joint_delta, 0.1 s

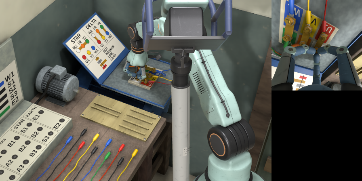R joints -9 35 78 -2 55 -117, 560 91 31, 1 0 -100, -60 80 -1, 8, tips 0 -12 132, 10 5 132, -11 6 132. Torso joints 166. Base. Camera -847 685 1344, 68 -28 -67, -37 -93 2

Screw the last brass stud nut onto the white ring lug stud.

R502504495504503747492t500503498i495497496m505495496
